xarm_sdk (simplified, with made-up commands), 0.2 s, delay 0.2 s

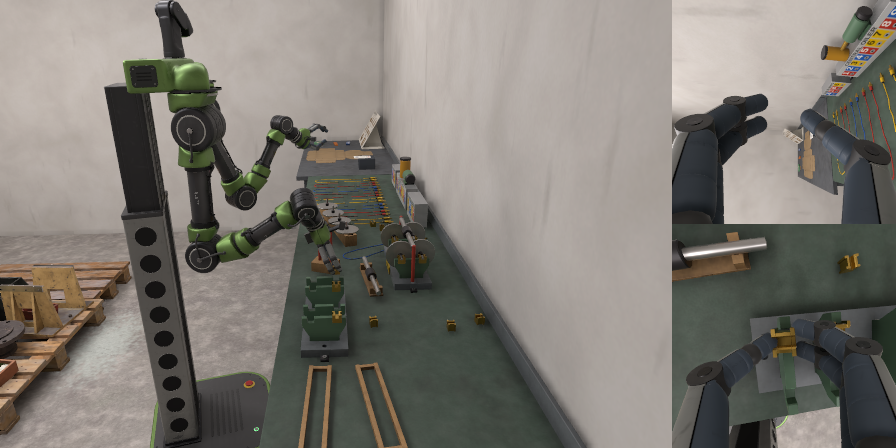R 434 -311 984, 32 -25 -91, -27 -95 17, 14, tips 0 -15 144, 12 16 146, -12 16 146. L 603 463 1258, 91 42 -2, -2 -1 -100, 30, tips 0 24 145, 12 -23 146, -12 -23 146. Base. Camera 102 -1550 1600, 25 90 -35, 96 -27 -2
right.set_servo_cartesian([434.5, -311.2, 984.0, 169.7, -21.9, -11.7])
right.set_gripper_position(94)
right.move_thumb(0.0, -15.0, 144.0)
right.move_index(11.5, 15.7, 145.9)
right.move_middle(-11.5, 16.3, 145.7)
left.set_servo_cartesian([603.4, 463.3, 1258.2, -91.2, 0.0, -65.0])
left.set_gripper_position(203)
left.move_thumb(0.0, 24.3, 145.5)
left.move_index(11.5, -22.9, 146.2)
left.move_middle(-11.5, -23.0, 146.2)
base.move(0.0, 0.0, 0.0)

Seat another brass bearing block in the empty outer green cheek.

right.set_servo_cartesian([434.0, -310.9, 979.5, 169.7, -21.6, -11.6])
right.set_gripper_position(0)
right.move_thumb(0.0, 4.6, 134.5)
right.move_index(11.5, -2.7, 138.0)
right.move_middle(-11.5, -0.1, 138.9)
left.set_servo_cartesian([603.7, 463.2, 1258.1, -91.1, 0.1, -65.0])
left.set_gripper_position(201)
left.move_thumb(0.0, 24.2, 145.5)
left.move_index(11.5, -23.0, 146.1)
base.move(-0.1, -0.2, 0.0)
